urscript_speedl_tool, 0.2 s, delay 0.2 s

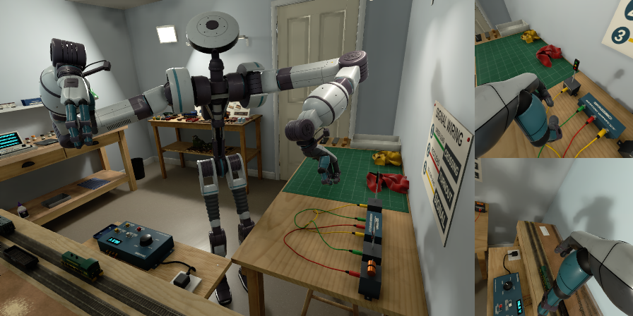R -444 162 716, 0 100 0, 32 0 -95, 119, tips 21 -14 152, 30 130 154, 6 130 155. L 333 467 880, 12 88 -46, -68 -26 -68, 12, tips 24 -35 133, 26 -81 135, 8 -54 93. Base. Camera 616, -3 35 94, 100 8 0

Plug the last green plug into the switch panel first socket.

speedl(in_tool([0.000, 0.000, 0.000, 0.00, 0.00, 0.00]), a=5) # right
rq_move(0) # right
set_thumb([0.000, 0.000, 0.000]) # right
set_index([0.000, 0.000, 0.000]) # right
set_middle([0.000, 0.000, 0.000]) # right
speedl(in_tool([-0.029, 0.018, -0.085, -0.01, 0.00, 0.01]), a=5) # left
rq_move(229) # left
set_thumb([0.000, 0.000, 0.000]) # left
set_index([0.000, 0.000, 0.000]) # left
set_middle([0.000, 0.000, 0.000]) # left
set_base([0.000, 0.000, 0.00])
